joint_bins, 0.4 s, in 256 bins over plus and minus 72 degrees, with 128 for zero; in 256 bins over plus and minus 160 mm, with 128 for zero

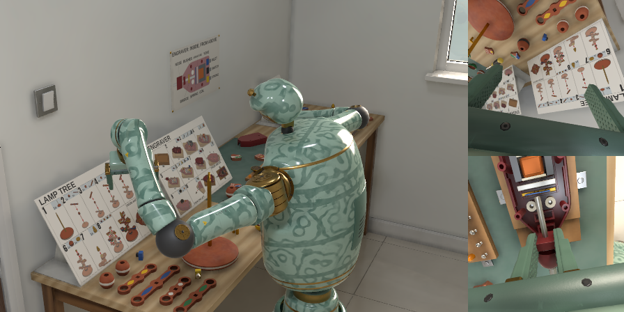R joints 102 117 -103 108 109 -93 -65, 248 -622 90, 0 -9 -100, -100 9 0, 21. L joints 86 66 -31 107 159 -135 37, 456 319 375, 24 -43 -87, 87 49 -1, 110. Torso joints 248. Base. Camera -324 1668 1079, 31 -87 -38, -94 -34 1

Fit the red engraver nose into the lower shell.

130 127 123 127 125 132 127 34 128 128 128 128 128 128 128 255 128 128 128 128
